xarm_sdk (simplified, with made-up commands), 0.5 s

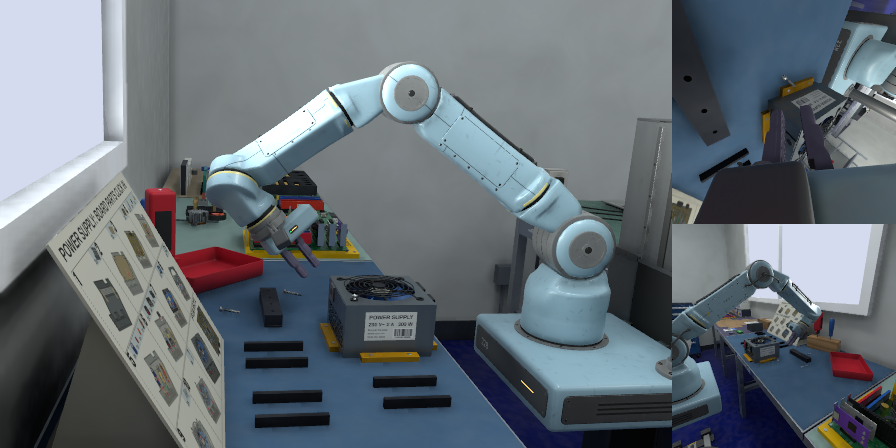R 540 -40 84, -65 5 -76, -73 -32 60, 17. Base. Camera 693 1067 411, -18 -96 -21, -98 17 6
arm.set_servo_cartesian([539.8, -39.6, 84.3, 141.7, 14.3, -77.2])
arm.set_gripper_position(199)
base.move(0.0, 0.0, 0.0)

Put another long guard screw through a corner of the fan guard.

arm.set_servo_cartesian([550.2, -81.3, 66.1, 149.3, 30.2, -61.8])
arm.set_gripper_position(205)
base.move(0.0, 0.2, 0.0)
